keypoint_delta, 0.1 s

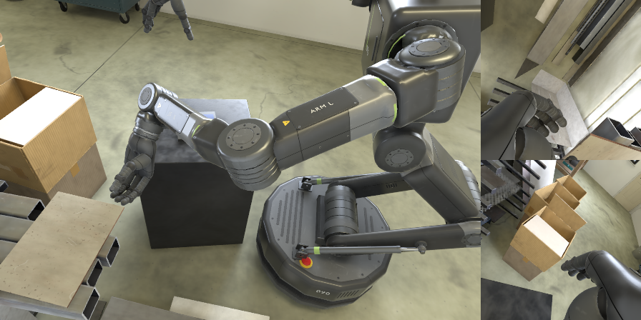R -150 379 813, 0 100 0, -98 0 20, 96, tips 15 -12 123, 21 106 124, 4 106 125, -13 107 122, -28 104 102. L -206 573 423, -44 14 -89, -7 -99 -12, 40, tips 15 -19 124, 21 -74 125, 4 -74 126, -12 -75 122, -27 -77 109. Camera 1279, 7 72 69, 99 -10 0

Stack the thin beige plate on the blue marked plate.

R500500500500500500500500500 L494509488500488504496480496t500499500i500501500m500501500r500502500l500502500
